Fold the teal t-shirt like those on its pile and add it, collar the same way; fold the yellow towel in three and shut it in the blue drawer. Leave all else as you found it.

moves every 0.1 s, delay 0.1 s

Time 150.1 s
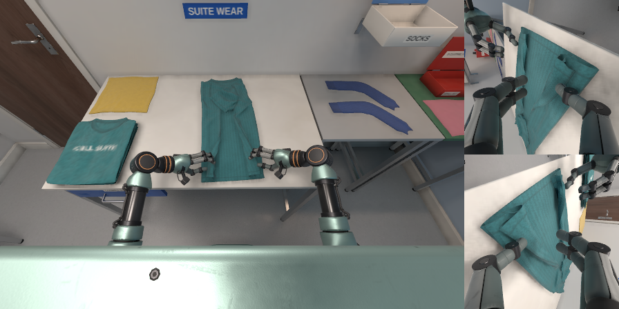C558 R521655341424558530446418522046t500468645i512531647m488531646e566629244 L472655336576558531447582478045t500531645i512470646m488469647e425629239 E500558

hold
Li500499500
hold
R500500499 L500500500
R500502499 L500502500
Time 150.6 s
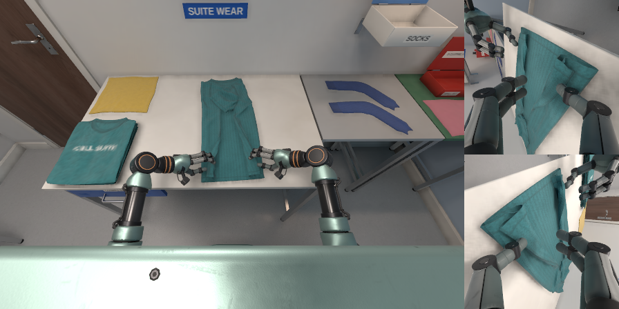C558 R521655341424558531446418521046t500468645i512531647m488531646e567629244 L472655336576558531447582478046t500532645i512469646m488468647e425629239 E500558

R500504499 L500503499
R500504499 L500504499
R500504499 L500504499
R500503499 L500502499
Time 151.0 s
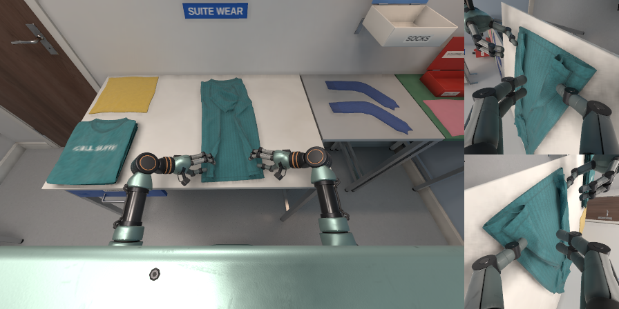C558 R521657341424558531446418521046t500468645i512531647m488531646e566629244 L472657336576558531447582478046t500532645i512469646m488468647e425629239 E500558

hold
R500500499 L500500499
hold
L500499499
hold
R500500499 L500500499
L500501499
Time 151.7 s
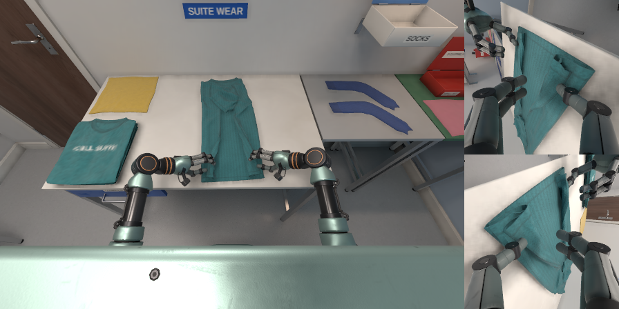C558 R521658341424558531446418521046t500468645i512531647m488531646e566629243 L472658336576558531447582478046t500532645i512469646m488468647e425629239 E500558

R500501499 L500501499
R500501499 L500501499
R500501499 L500501499
R500502499 L500501499
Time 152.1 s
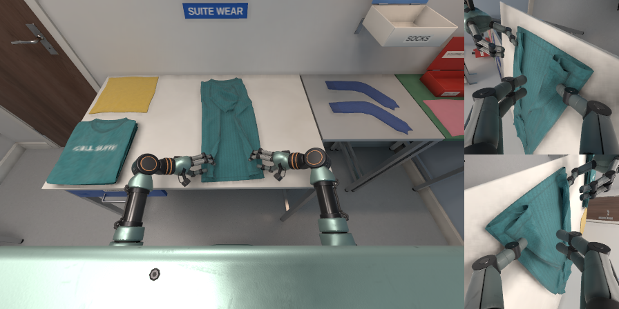C558 R521658341424558531446418521046t500468645i512531647m488531646e566629243 L472659336576558531447582478046t500532645i512469646m488468647e426629239 E500558

L500501499
R500501499 L500501499
R500501499 L500501499
R500502499t500499501 L500502500t500500501
